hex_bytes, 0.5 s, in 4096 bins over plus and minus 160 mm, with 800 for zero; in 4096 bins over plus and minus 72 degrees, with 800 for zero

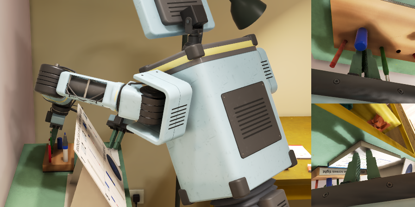R -148 735 1860, -31 76 -58, 88 1 -47, 13. L -377 699 1796, -26 97 -3, 11 0 -99, 7. Base. Camera 762, 1 29 96, 100 -3 0

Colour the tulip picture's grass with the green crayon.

800800800800800800E0E7A08015E5800800800FF7800800800
